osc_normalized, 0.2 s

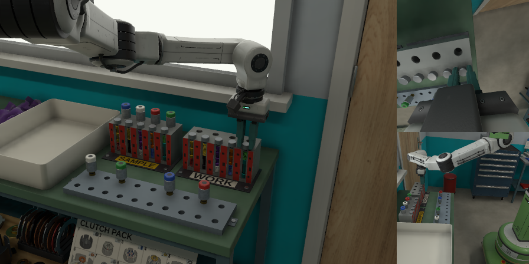R 854 -174 920, 0 0 -100, 0 -100 0, 20. Base. Camera -131 -412 1434, 84 32 -44, 36 -93 2

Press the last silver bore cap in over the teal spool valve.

[-0.002, 0.000, -0.053, 0.000, 0.000, 0.000, 0.78, 0.000, 0.000, 0.000]
